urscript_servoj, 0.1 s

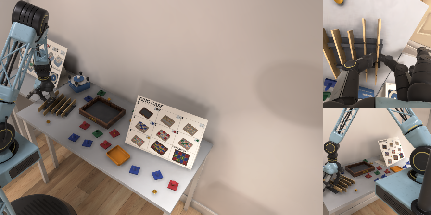R joints -9 39 28 119 -29 27 -49, 531 322 853, -2 8 -100, -29 95 8, 0, tips 0 -11 175, 30 112 167, 0 10 177, -30 112 167. Torso joints 507. Camera -209 -905 1987, 67 35 -65, 54 -83 11
servoj([-0.1621, 0.6851, 0.4870, 2.0767, -0.5145, 0.4653, -0.8503])
rq_move(255)
set_thumb([0.000, -0.011, 0.175])
set_index([0.030, 0.112, 0.167])
set_middle([0.000, 0.010, 0.177])
set_ring([-0.030, 0.112, 0.167])
set_torso([0.507])

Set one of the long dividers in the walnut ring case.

servoj([-0.1089, 0.6219, 0.5293, 2.0830, -0.4604, 0.5188, -0.8588])
rq_move(254)
set_thumb([0.000, 0.007, 0.166])
set_index([0.030, 0.105, 0.172])
set_middle([0.000, -0.015, 0.164])
set_ring([-0.030, 0.105, 0.172])
